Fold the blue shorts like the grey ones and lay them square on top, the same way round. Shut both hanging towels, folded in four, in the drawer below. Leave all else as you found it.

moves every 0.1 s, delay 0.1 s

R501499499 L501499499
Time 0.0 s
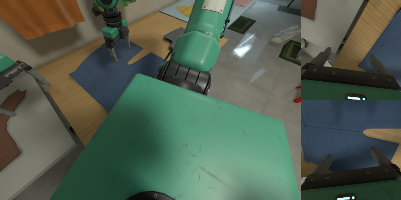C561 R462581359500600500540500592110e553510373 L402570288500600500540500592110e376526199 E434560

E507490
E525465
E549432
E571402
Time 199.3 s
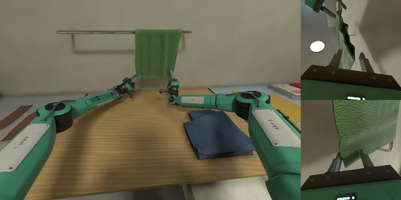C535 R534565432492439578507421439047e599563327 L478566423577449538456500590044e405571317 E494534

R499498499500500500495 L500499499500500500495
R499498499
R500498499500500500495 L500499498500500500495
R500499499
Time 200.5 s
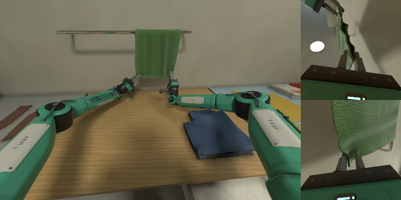C535 R534565432492438578507421439017e599563327 L478566423577449538456500590014e405571317 E494534

R500499498500500500495 L500498498500500500495
hold
R500499499500500500497 L499499499501500500497
hold
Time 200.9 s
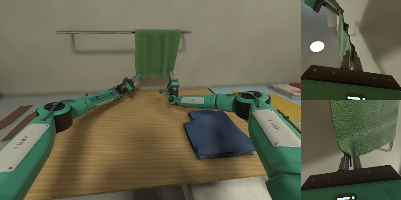C535 R534565432492439578507421439008e599563327 L478566423577449538456500590004e405571317 E494534

R499499499500500500497 L500499498500500500497
hold
hold
L499499499500500500505
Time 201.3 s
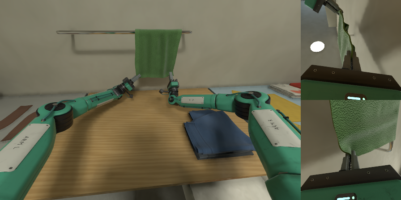C535 R534565432492439579507421439003e599563327 L478566423577449538456500590003e405571317 E494534

R500498499500500500497
L500499498
hold
R500499499501500500505
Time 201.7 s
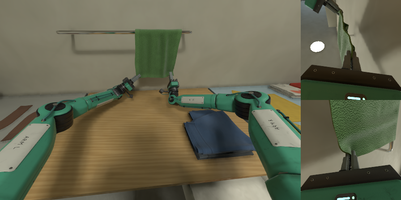C535 R534565432492439579507421439003e599563327 L478566423577449538456500590003e405571317 E494534

hold
hold
R499498498
hold
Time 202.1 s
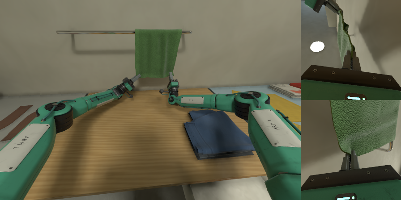C535 R534565432492438578507421439003e599563327 L478566423577449538456500590003e405571317 E494534

hold
R500499499
hold
R500499496499500499500 L500499496499501499500
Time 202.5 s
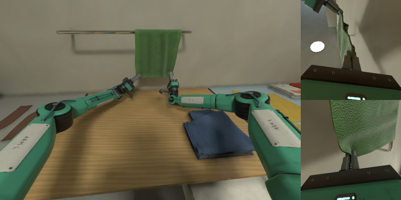C535 R534565432492438578507421439003e599563327 L478566423577449538456500590003e405571317 E494534

R500498491497500499500 L500499491496503499500
R501497484496500500500 L500498485492506499500e488489496
R502497477494500500500e516491492 L501497478488508499500e481486495
R502497473492500499500e519489490 L501497474486510499500e476486490
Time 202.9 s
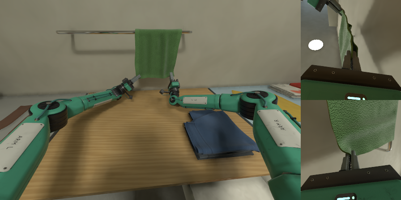C535 R535565426492444582507417444003e605560324 L478566418579452537463511592003e398566315 E494534

R501496472492500498500e519489489 L500497473486510499500e477486492
R501496473492500499500e519491488 L500496474486510499500
R501496474492500499500e518491488 L500496475485511499500
R501495474492500499500e515489489 L500495475485511499500
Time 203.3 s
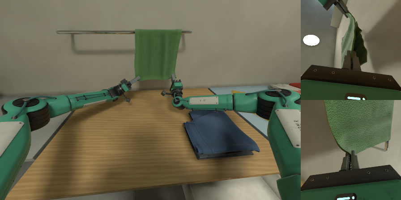C535 R536564414491455589505411455003e614556319 L479565407584458535478533592003e388559310 E494534

R501494474492500499500 L500494474486510499500
R500494475491500499500 L499495474485509500500
R500493476491500499500 L498494476484508501500
R499492476490500499500 L498493476484506502500e486478488
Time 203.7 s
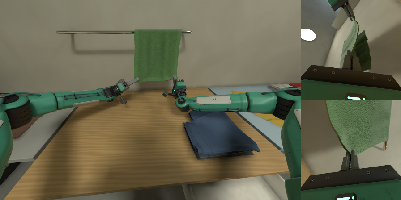C535 R536562404490467594503406467003e621551313 L478563396588466532490554584003e380552305 E494534

R499492476489500499500 L498492476484506502500e488474487
R498490476490500499500 L497491475484506502500
R497490476490500499500 L497490476483506502500
R496490477489500499500e503482492 L497489476483506502500
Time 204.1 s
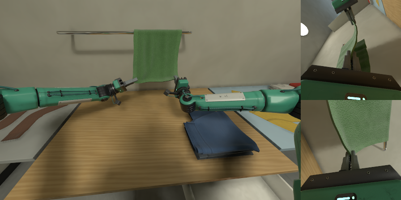C535 R535558393489482598502402483003e626545308 L477560386592476532495573568003e374541298 E494534

R497489477489500499500 L496488476484506502500
R497488476490500499500 L495488476484506502500e491481485
R496488476490500499500 L495487476483506502500e490484484
R495487477489501499500 L495486476483506502500e490485484
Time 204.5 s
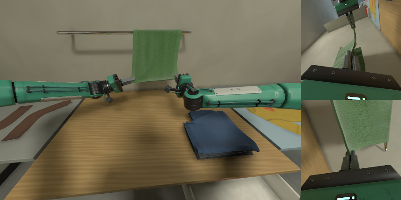C535 R534554383489498599500400498003e628538304 L476555376595486529498587548003e369532290 E494534

R496486477489501499500 L495486476483506502500e492486485
R496487477490500499500 L495487475483506501500e492486484
R496487477490500499500 L496487475483505501500e493486484
R495486475490500499500 L495486475483503502500e491488482
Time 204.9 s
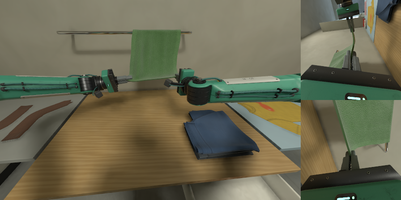C535 R532549373490514598498401514003e628530300 L474549366597495524499597525003e365526282 E494534

R495485473490500499500 L494485474482502502500e489489479
R495485472491500499500 L494484472482502502500e489490478
R494484471491500499500 L494484471482502502500e490490478
R494484471491500499500 L494483471482501502500e490490477
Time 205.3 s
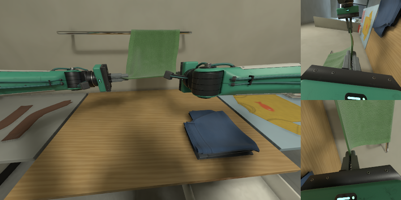C535 R530542361490528595497404528003e627521296 L471543354598504521496600498003e360521272 E494534

R494483472490500499500 L493482471482501502500e491490476
R494483473490501499500 L493482472482502502500e493490477
R493483474491501500500 L493482474482502502500e494491479
R493482477491500500500 L493481476482501502500e495491480
